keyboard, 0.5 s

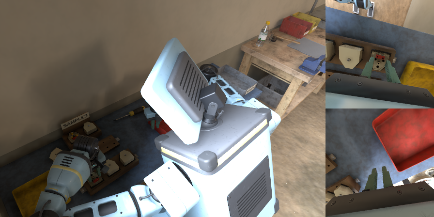R 24 874 805, 0 100 -1, 92 0 40, 15. L -229 900 522, 1 100 0, -75 0 -67, 32. Base. Camera 973, 5 68 73, 100 -7 0

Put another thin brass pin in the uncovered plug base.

L> a71 r8 w67 x11
